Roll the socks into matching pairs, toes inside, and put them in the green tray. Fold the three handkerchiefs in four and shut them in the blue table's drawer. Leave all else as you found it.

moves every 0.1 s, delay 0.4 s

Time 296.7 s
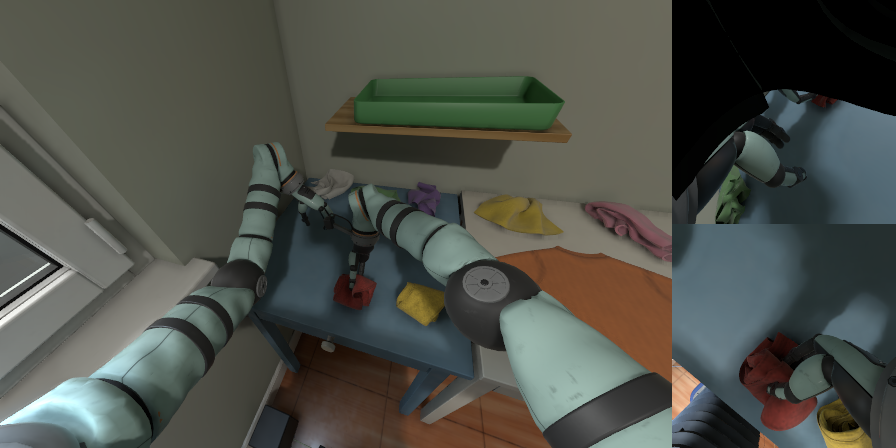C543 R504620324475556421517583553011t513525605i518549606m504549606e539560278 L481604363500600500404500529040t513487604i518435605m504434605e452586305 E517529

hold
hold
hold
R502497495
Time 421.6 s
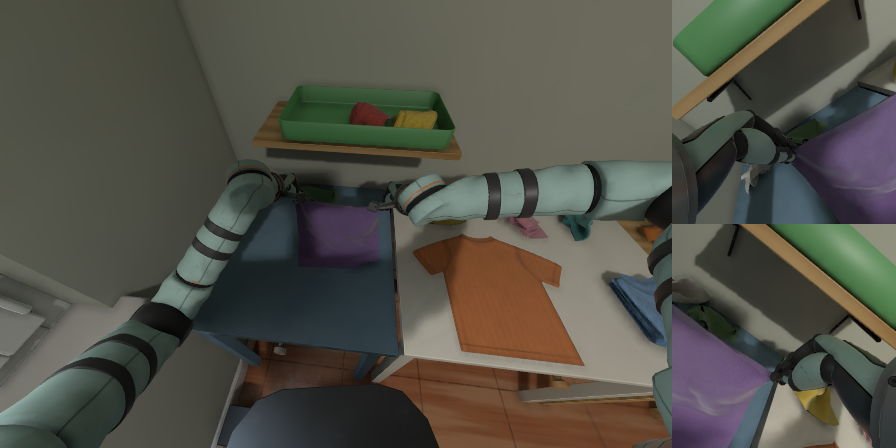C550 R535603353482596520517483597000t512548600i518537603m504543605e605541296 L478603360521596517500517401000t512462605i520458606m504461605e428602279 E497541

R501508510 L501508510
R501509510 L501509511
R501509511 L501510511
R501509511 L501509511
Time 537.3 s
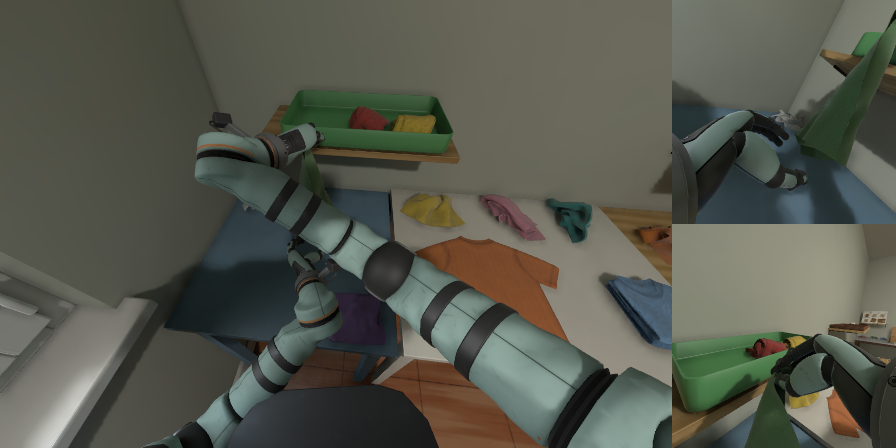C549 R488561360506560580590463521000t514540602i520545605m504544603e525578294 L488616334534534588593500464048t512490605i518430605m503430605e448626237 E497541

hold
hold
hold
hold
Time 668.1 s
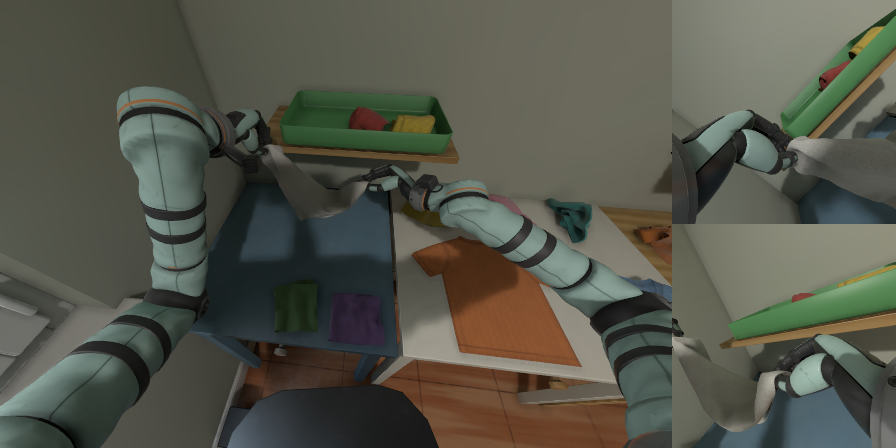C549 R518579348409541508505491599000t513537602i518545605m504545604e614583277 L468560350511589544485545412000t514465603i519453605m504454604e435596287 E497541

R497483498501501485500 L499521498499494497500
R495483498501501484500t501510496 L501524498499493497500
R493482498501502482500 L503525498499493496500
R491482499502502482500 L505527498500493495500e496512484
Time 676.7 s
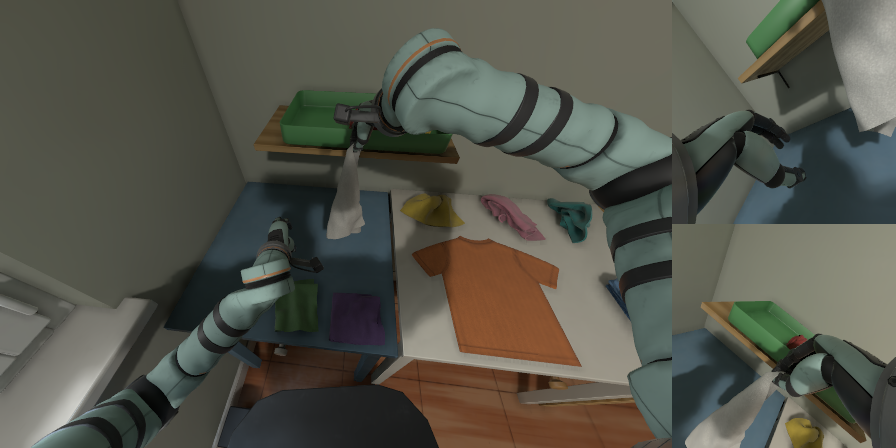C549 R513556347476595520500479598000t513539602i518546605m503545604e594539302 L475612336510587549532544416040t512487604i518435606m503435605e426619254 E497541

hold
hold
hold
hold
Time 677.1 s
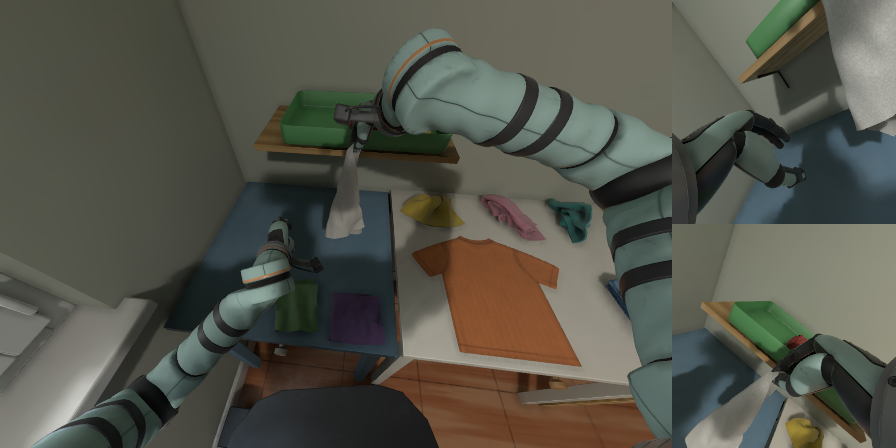C549 R513556347476595520500479598000t513539602i518546605m503545604e594539302 L475612336510587549532544416040t512487604i518435606m503435605e426619254 E497541

hold
hold
hold
hold
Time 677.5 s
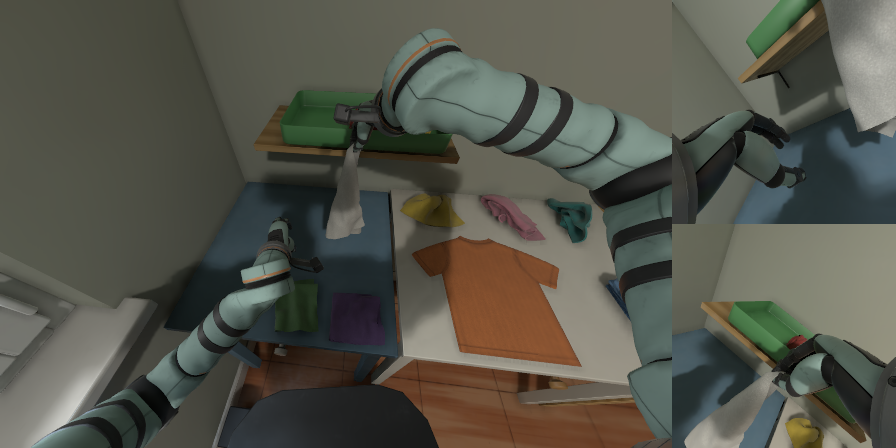C549 R513556347476595520500479598000t513539602i518546605m503545604e594539302 L475612336510587549532544416040t512487604i518435606m503435605e426619254 E497541

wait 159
Le506503497
Le517508489
Le525510484
Le526509484
hold
hold
hold
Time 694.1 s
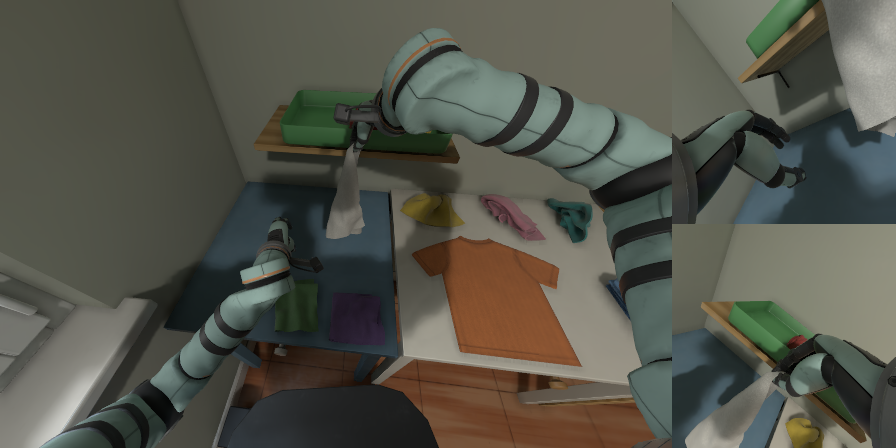C549 R513556347476595520500479598000t513539602i518546605m503545604e594539302 L475612336510587549532544416040t512487604i518435606m503435605e432622249 E497541

hold
hold
R499496499 L503497497504499502500t500501500i500499500m500499500e495499501
R498494500500501500500 L507497495508499504500t500502500i500497500m500497500e489497503
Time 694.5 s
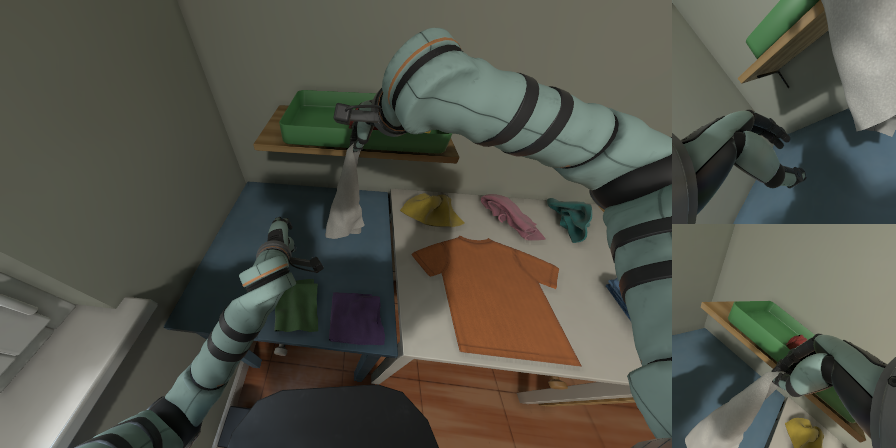C549 R513556347476595520500479598000t513539602i518546605m503545604e594539302 L475612336510587549532544416040t512487604i518435606m503435605e436623247 E497541

R496492500500502500500 L510496494510499505500t500504500i500496500m500496500e490498502
R495490501500503500500 L511496493512498505500e495499500
R494488501500503500500 L511495493513498505500i500498500
R494486502500504500500 L512495493513498505500
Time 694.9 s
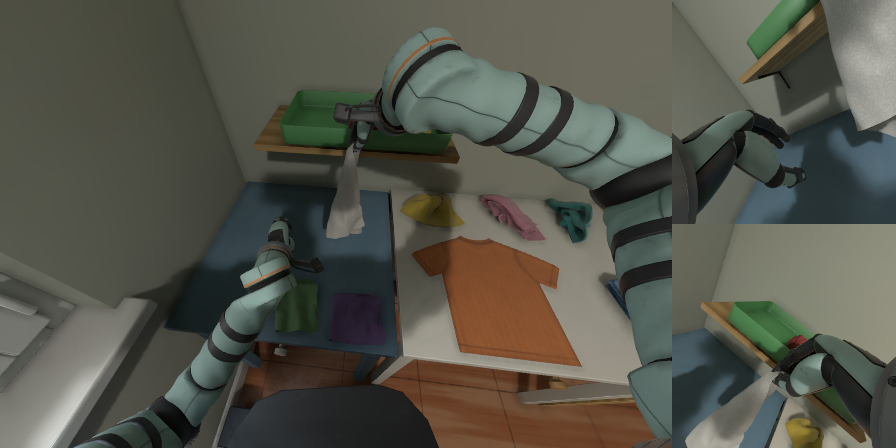C549 R512555348476595520500479598000t513539602i518546605m503545604e594538302 L476612336507585552532548418041t512487604i518434606m503434605e434623247 E497541

R494486502501504500500 L512495494513498506500
R494486502501504500500t501510496 L512495495513499506500
R493485502500504500500 L512494495513499505500
R493484503500504500500 L511494496513498505500
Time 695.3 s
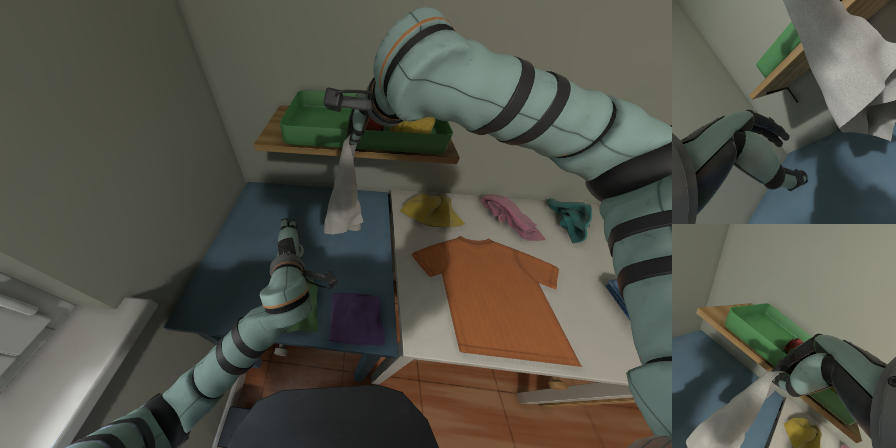C549 R510551349477595521504480598000t513539602i518546605m503545604e590535304 L480610334499574567530564429048t512491604i518431606m503431605e433623246 E497541

R493484503500504500500i498490496 L511493496513498506500e502498508
R494484502500504500500 L512493497513498506500e503497510
R494484502501504500500 L512492498513499505500
R493484502501504500500 L512491498513499505500
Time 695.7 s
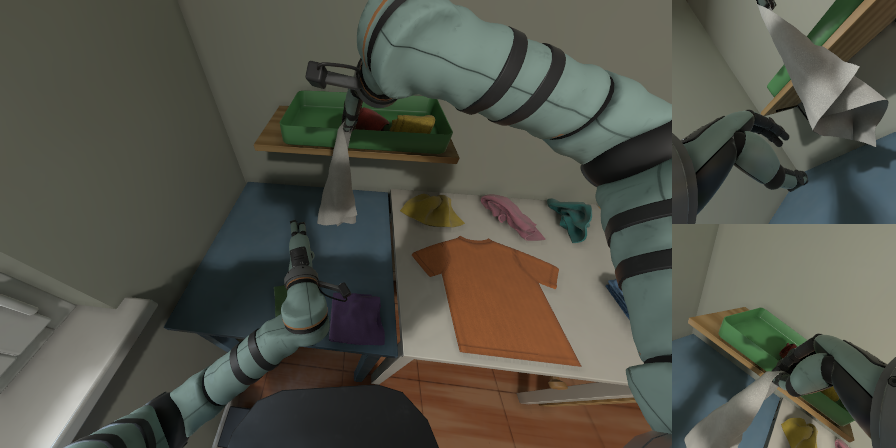C549 R508545350478595522510479597000t514539602i518546605m503545604e585530304 L486608332492559580525579444048t512491604i518431606m503431605e434623247 E497541

R493485502501504500500 L512491499513498506500
R494486502500504500500 L512490499513498506500
R495487502500503500500 L512490500513499505500
R495488501501503500500 L512490501513499505500
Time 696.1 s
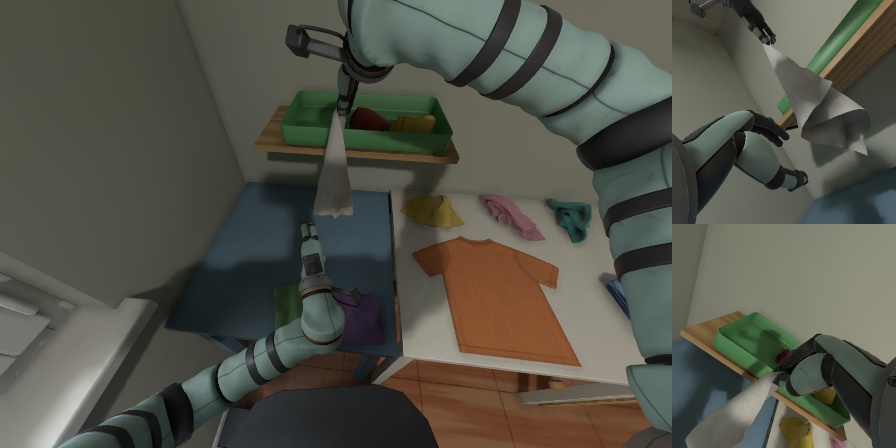C549 R505540352480595524516479597000t513539602i517546605m503545604e581526305 L490605332485543589520589460048t512491604i518431606m503431605e435622250 E497541

R495489500 L512489502514498505500
R496491501500502500500 L511488502515498505500
R498493500500502500500 L512487502513498504500
R498494500 L513487503510498503500
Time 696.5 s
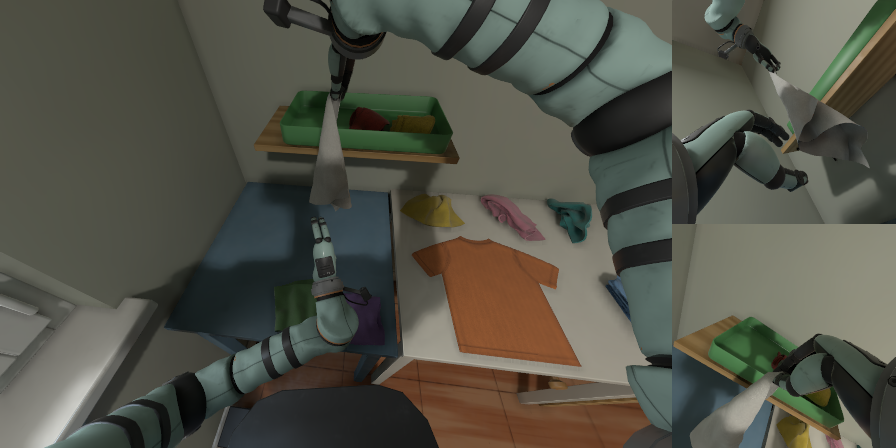C549 R503534354481595525521479595000t513539602i517546605m503544604e574520304 L496600332480520596512598482048t512491604i518431606m503431605e440620255 E497541

L512487503511498505500
R499497499 L511489503512499508500e505491518
R500498499500501500500 L506493501507499506500e502493513
L501496500502500502500
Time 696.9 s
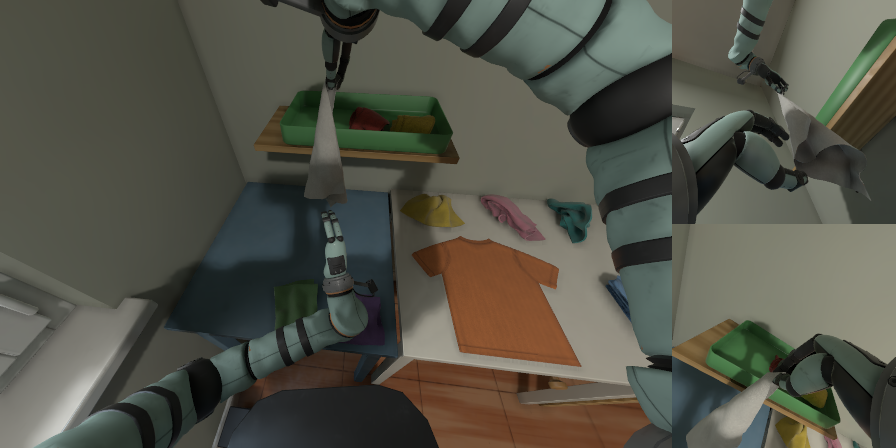C549 R501531354482595525524479595000t513539602i517546605m503544604e572518304 L501594334475499597505600502048t512491604i518431606m503431605e446618261 E497541

hold
R499498497
hold
hold
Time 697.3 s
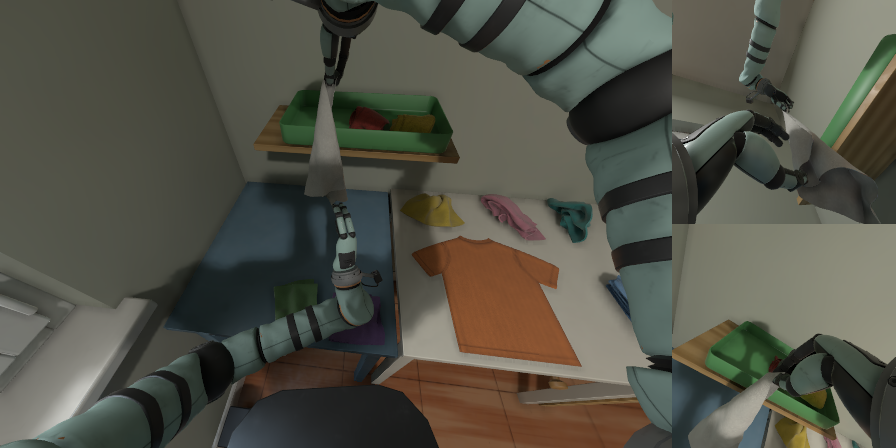C549 R501530355482595525525479595000t513539602i517546605m503544604e571518304 L505590335474484595497599515048t512491604i518431606m503431605e447615265 E497541

hold
hold
hold
hold
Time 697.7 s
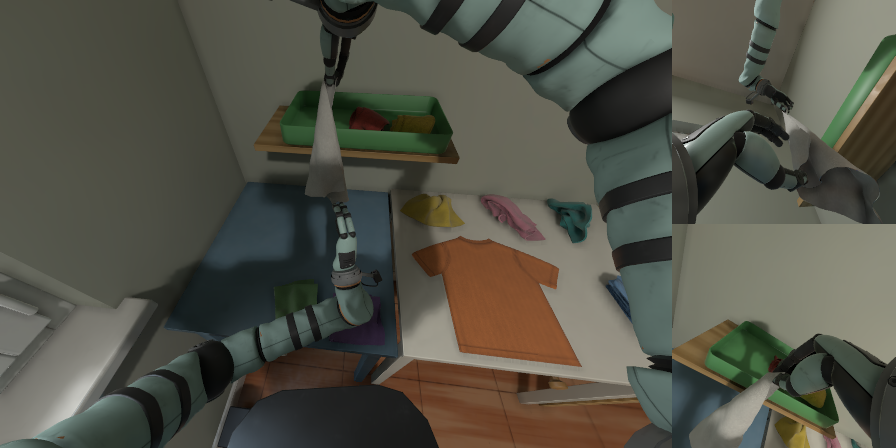C549 R501530354482595526525479595000t513539602i517546605m503544604e571518304 L505590335475484595497599515048t512491604i518431606m503431605e447615265 E497541

hold
hold
hold
hold
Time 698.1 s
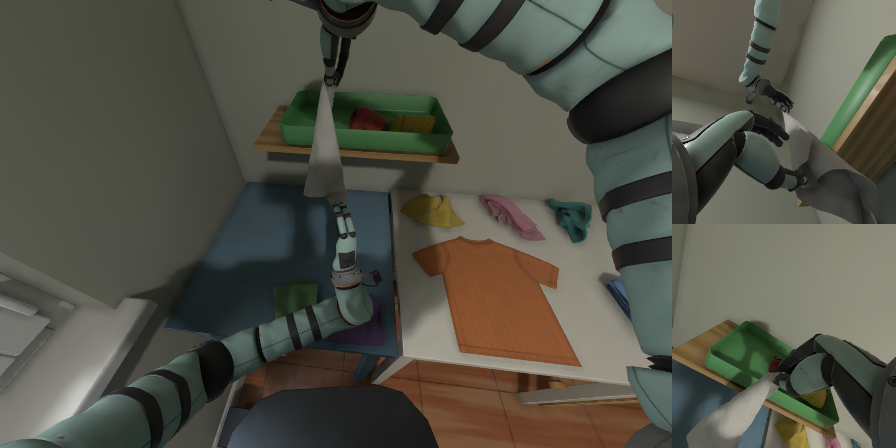C549 R501530354482595526525479595000t513539602i517546605m503544604e571518304 L505590335475484596497599515048t512491604i518431606m503431605e447615265 E497541

hold
hold
hold
hold
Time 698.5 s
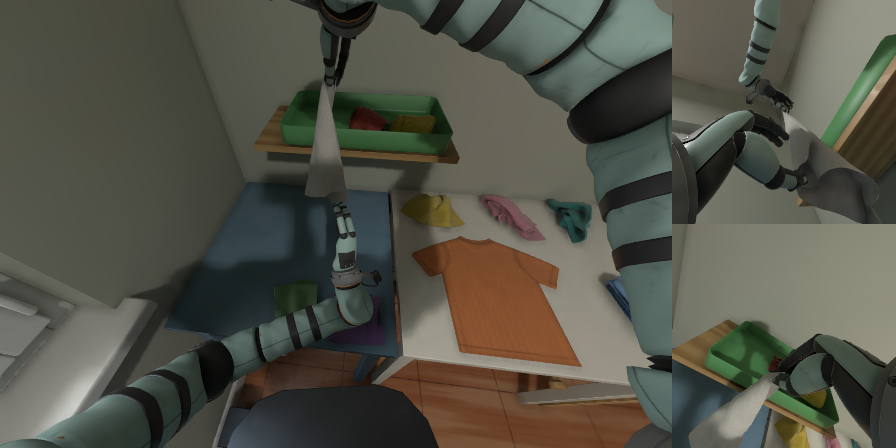C549 R501530354482595526525479595000t513539602i517546605m503544604e571518304 L505590335475484596497599515048t512491604i518431606m503431605e447615265 E497541

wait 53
L499494503502501500500
L499489508505503501500t501499500i500501500m500501500
L498485513507505502500
L498484516507506502500i500500499m501500500
L499486514507505502500i500501500m501500500
L499490510506503501500t500498500
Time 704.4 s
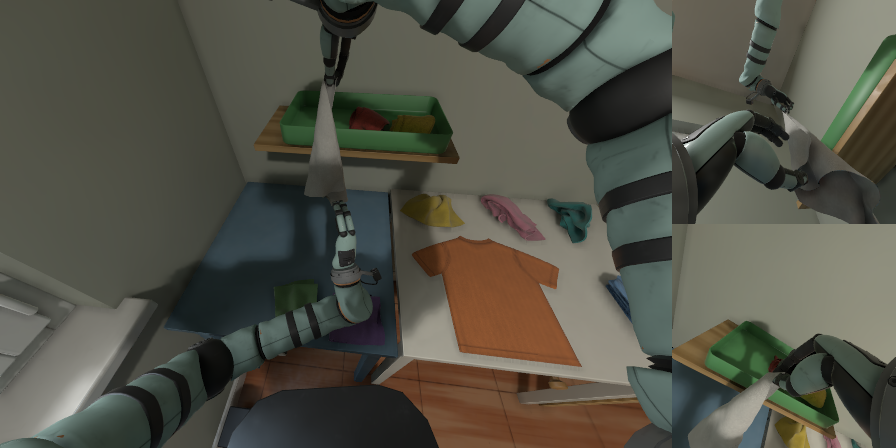C549 R501530354482595526525479595000t513539602i517546605m503544604e571518304 L505589336476482595497598517048t512491604i518431606m503431605e447615266 E497541

L499493507504502501500t500499500m500501500
L499493506503501501500m499500500
L499493505502500500500m499501500
L499493504502500500500t500499500
